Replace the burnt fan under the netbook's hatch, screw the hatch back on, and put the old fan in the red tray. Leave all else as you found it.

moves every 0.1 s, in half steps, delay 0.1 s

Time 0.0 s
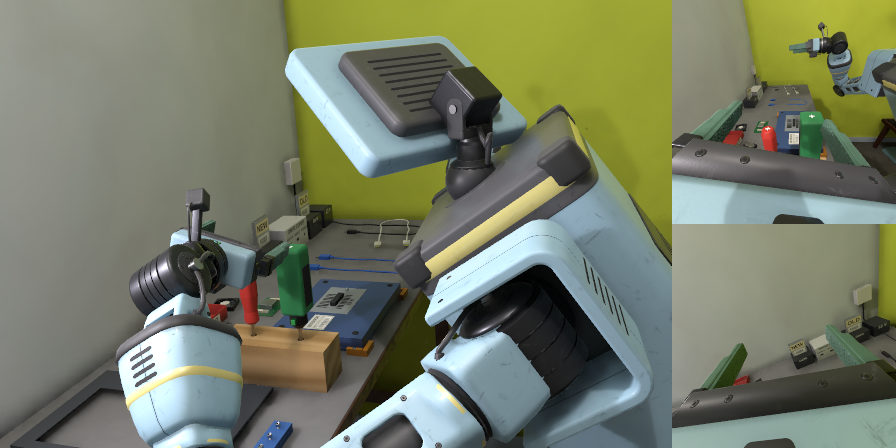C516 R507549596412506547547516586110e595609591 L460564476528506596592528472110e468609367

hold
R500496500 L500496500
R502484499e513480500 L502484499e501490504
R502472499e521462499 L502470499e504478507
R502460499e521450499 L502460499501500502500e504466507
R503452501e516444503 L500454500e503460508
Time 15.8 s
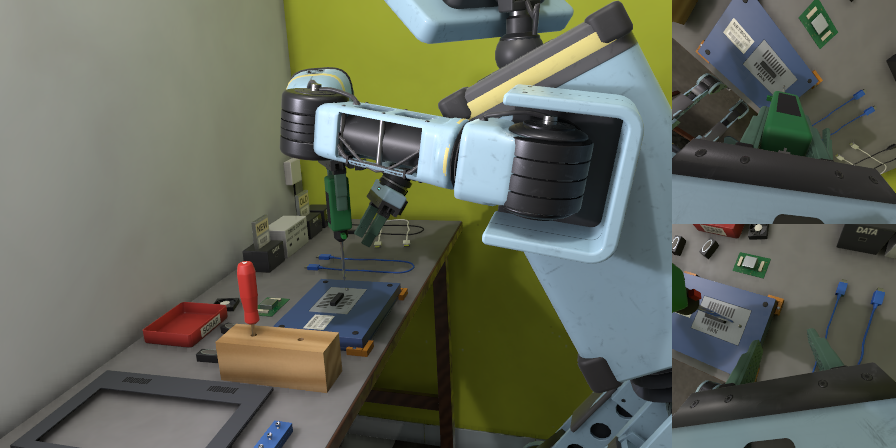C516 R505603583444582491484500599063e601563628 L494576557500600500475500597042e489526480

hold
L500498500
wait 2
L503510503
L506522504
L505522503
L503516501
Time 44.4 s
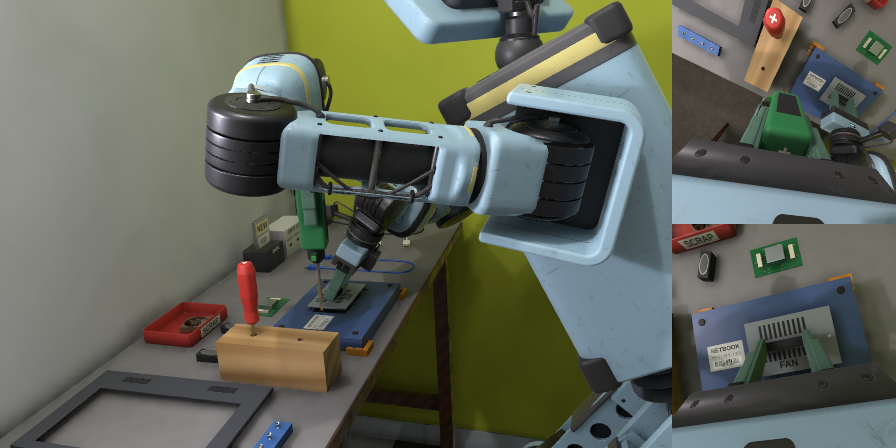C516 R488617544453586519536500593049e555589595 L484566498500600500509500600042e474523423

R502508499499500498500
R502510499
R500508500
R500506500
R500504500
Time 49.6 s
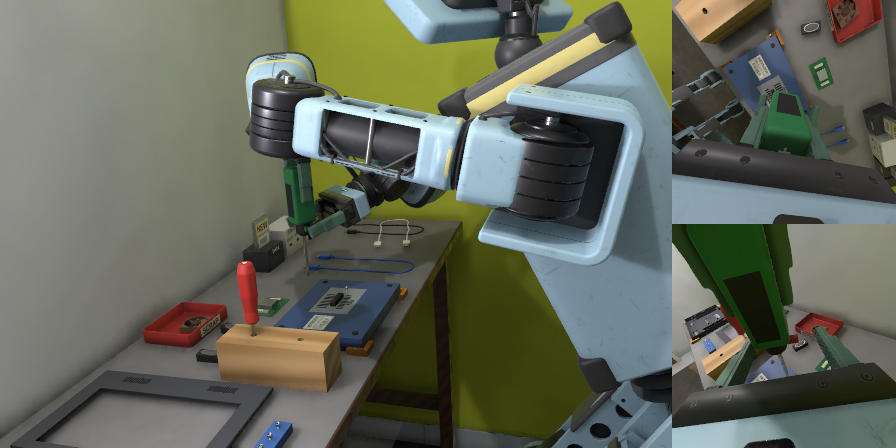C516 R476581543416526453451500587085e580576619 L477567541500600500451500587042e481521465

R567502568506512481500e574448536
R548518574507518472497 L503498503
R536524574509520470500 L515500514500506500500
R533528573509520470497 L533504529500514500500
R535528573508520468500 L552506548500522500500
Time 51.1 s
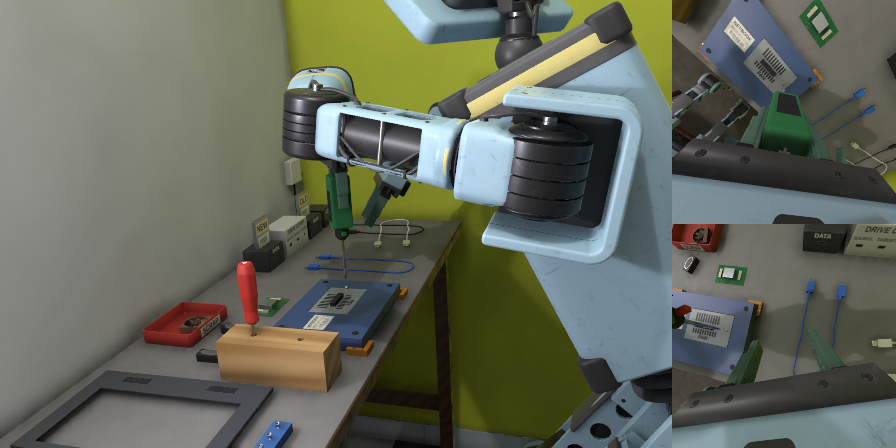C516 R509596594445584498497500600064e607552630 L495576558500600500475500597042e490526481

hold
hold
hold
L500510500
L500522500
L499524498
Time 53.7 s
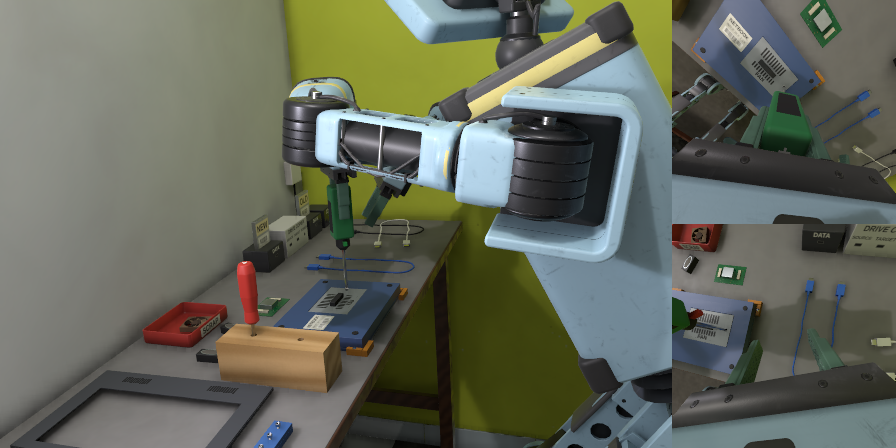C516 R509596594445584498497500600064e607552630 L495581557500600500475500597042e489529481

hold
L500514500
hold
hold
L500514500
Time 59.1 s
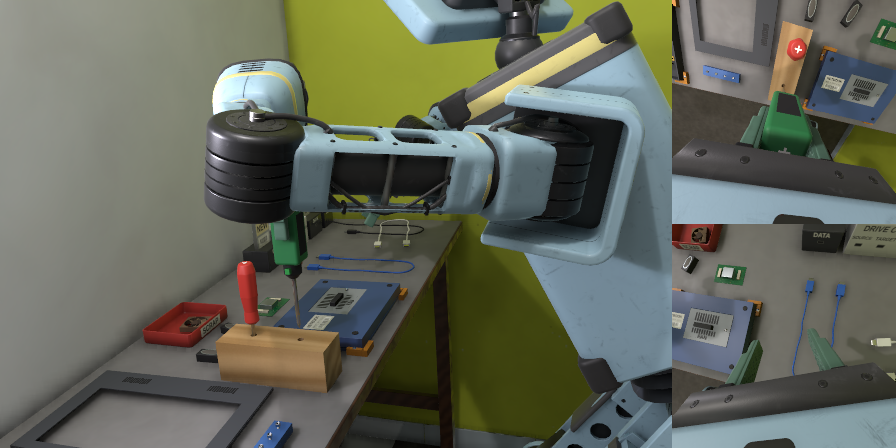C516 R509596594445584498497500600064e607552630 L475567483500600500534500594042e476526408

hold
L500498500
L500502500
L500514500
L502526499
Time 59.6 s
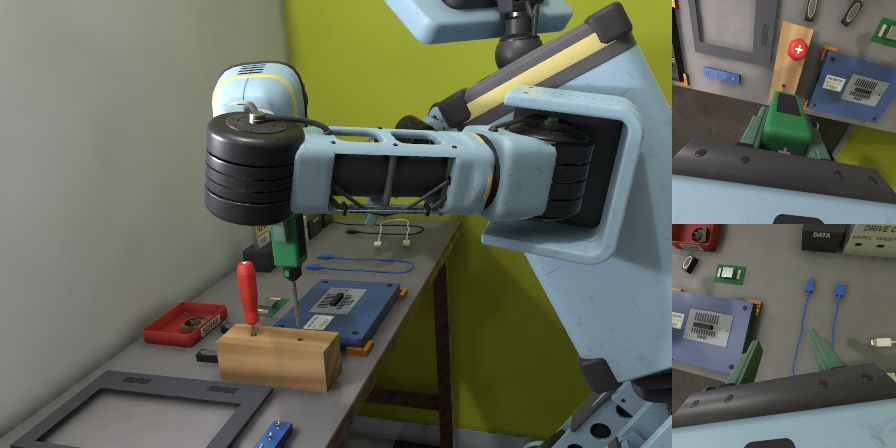C516 R509596594445584498497500600064e607552630 L475568483500600500534500594042e476527407

L502530499
L500530500
L500540500
L500550500
L500552500
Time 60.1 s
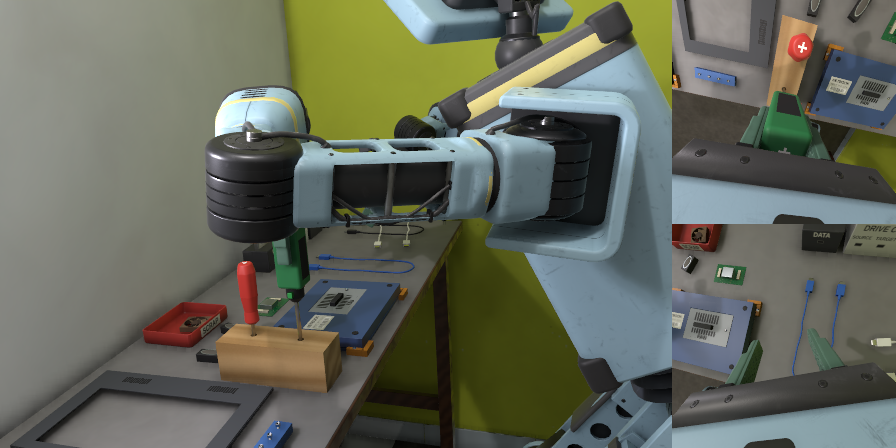C516 R509596594445584498497500600064e607552630 L475578483500600500534500594042e476531406

L502546499
L502532499
L500518500
L500506500
hold
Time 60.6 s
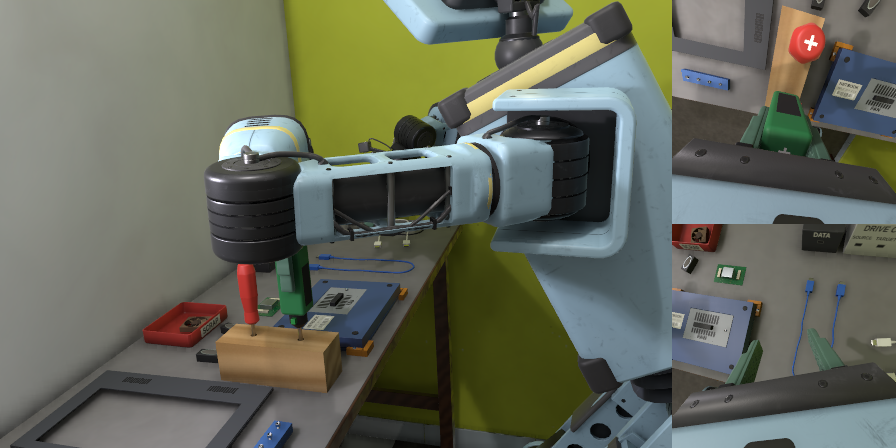C516 R509596594445584498497500600064e607552630 L475587483500600500534500594042e475537406

hold
L500500500500502500533
hold
hold
hold
hold
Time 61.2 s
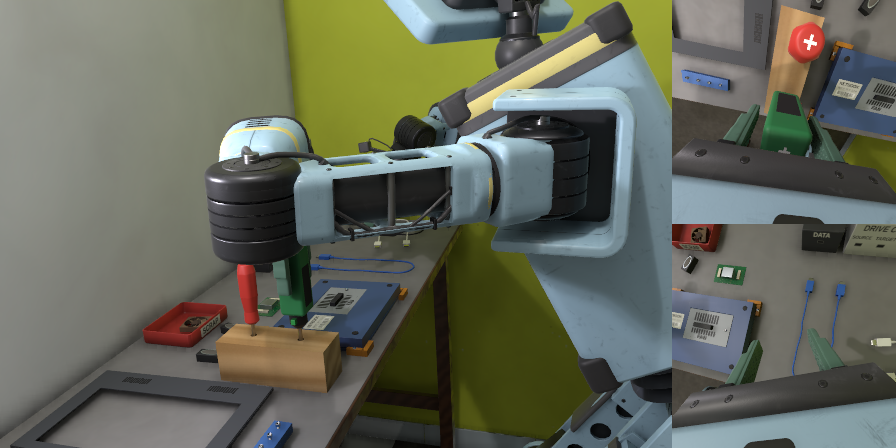C516 R509596594445584498497500600064e607552630 L475587483500600500535500594073e475537406

hold
L500488500
L500466500
L498440501
L500420500e502458506
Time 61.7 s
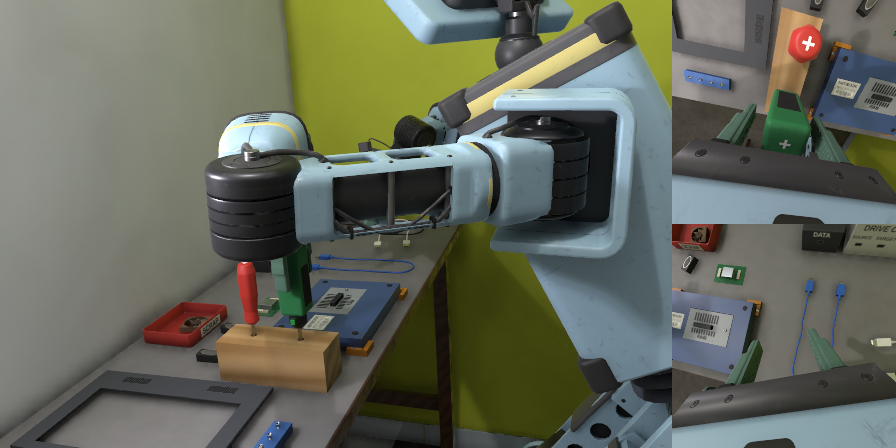C516 R509596594445584498497500600064e607552630 L475584483500600500535500594075e475535406

L504412499e504450505
L508412497501500504500
L521430493504502511500
L539460485509506520500
L550484479512508528500
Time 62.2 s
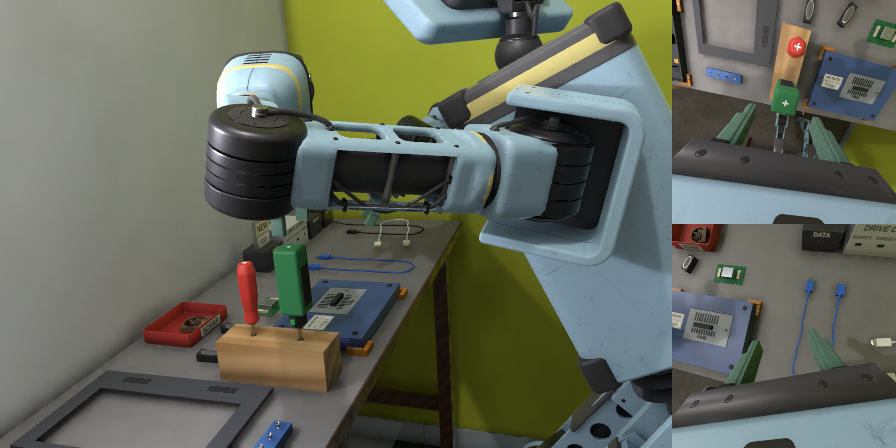C516 R509596594445584498497500600064e607552630 L478562482496600502536500593075e477524406

L554492478512510530500
L549494481512508528500
L540496487510506522500
L528498490506504513500
L513498496504502505500
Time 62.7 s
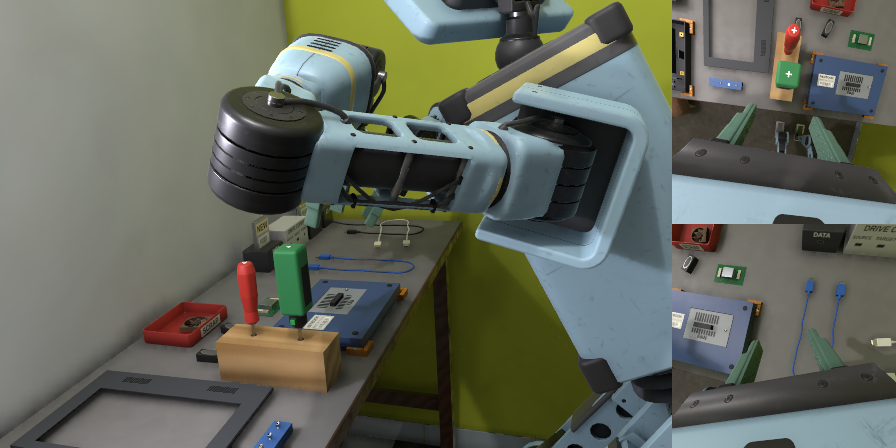C516 R509596594445584498497500600064e607552630 L490559477471595513542500591075e480521398

hold
hold
hold
hold
hold
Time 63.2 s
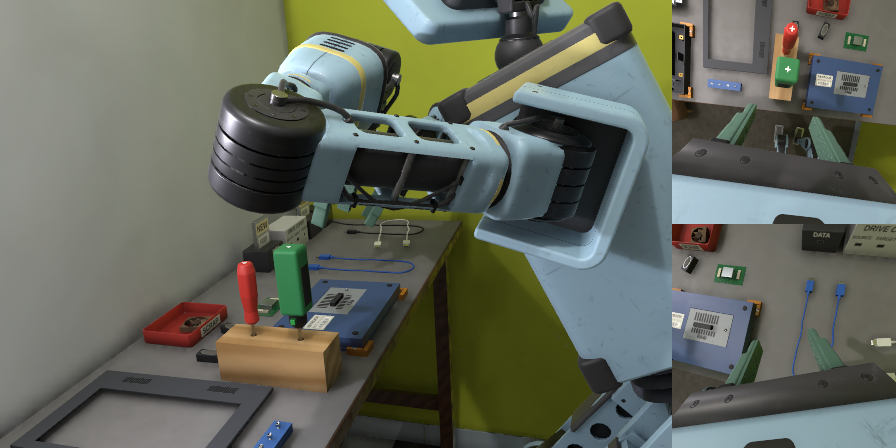C516 R509596594445584498497500600064e607552630 L492559476469594515543500590075e481521398

hold
hold
hold
hold
hold
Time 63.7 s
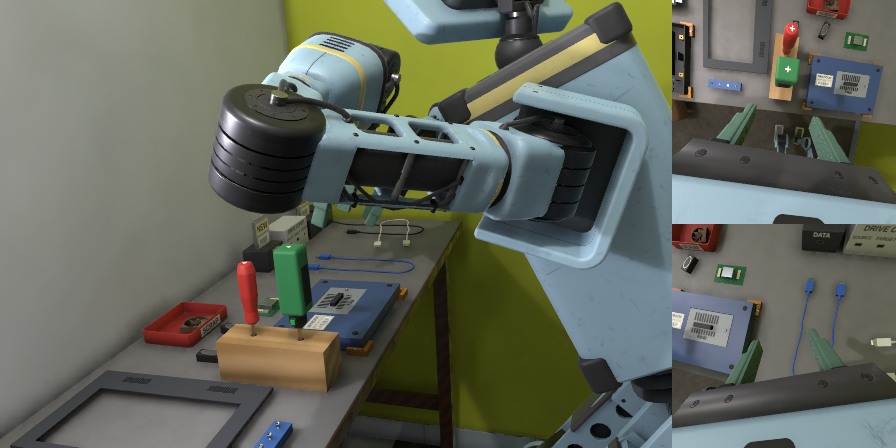C516 R509596594445584498497500600064e607552630 L492559476469594515543500590075e481521398

hold
hold
hold
hold
hold
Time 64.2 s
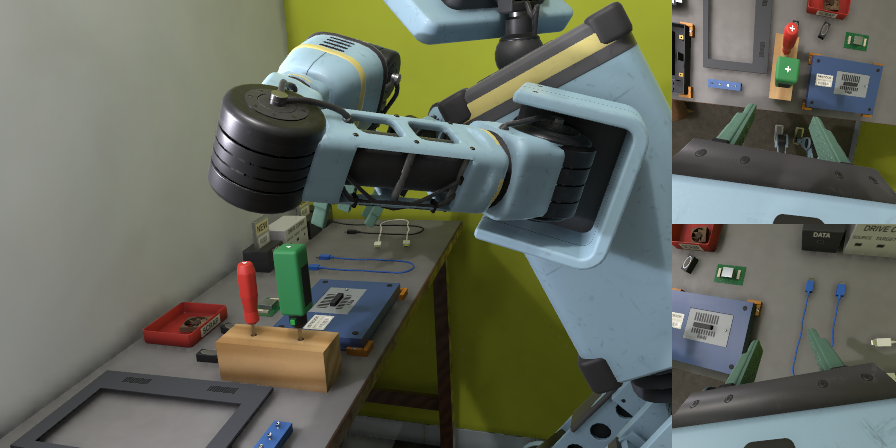C516 R509596594445584498497500600064e607552630 L492559476469594515543500590075e481521398

done
